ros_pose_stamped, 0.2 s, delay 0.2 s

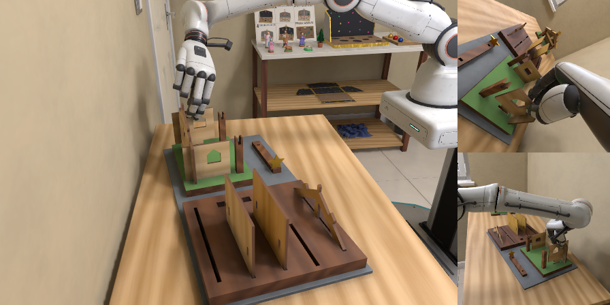R 826 23 145, 34 17 -93, -18 98 11, 1, tips 21 55 177, 33 77 178, 9 78 178, -14 61 79, -31 60 72. Base. Camera 833 994 533, -10 -87 -48, -99 13 -4
pose: {position: {x: 0.8256, y: 0.0231, z: 0.1451}, orientation: {x: -0.080, y: 0.978, z: 0.071, w: 0.179}}
gripper: {position: 0.0010}
thumb: {thumb_x: 0.0207, thumb_y: 0.0553, thumb_z: 0.1765}
index: {index_x: 0.0332, index_y: 0.0775, index_z: 0.1780}
middle: {middle_x: 0.0091, middle_y: 0.0778, middle_z: 0.1777}
ring: {ring_x: -0.0142, ring_y: 0.0610, ring_z: 0.0793}
little: {little_x: -0.0314, little_y: 0.0598, little_z: 0.0723}
base: {forward: 0.0000, left: 0.0000, turn_left: 0.000}

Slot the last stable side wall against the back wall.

pose: {position: {x: 0.8256, y: 0.0232, z: 0.1343}, orientation: {x: -0.080, y: 0.978, z: 0.071, w: 0.179}}
gripper: {position: 0.0000}
thumb: {thumb_x: 0.0211, thumb_y: 0.0693, thumb_z: 0.1721}
index: {index_x: 0.0327, index_y: 0.0711, index_z: 0.1755}
middle: {middle_x: 0.0080, middle_y: 0.0710, middle_z: 0.1742}
ring: {ring_x: -0.0144, ring_y: 0.0614, ring_z: 0.0790}
little: {little_x: -0.0309, little_y: 0.0598, little_z: 0.0723}
base: {forward: -0.0002, left: 0.0003, turn_left: 0.000}
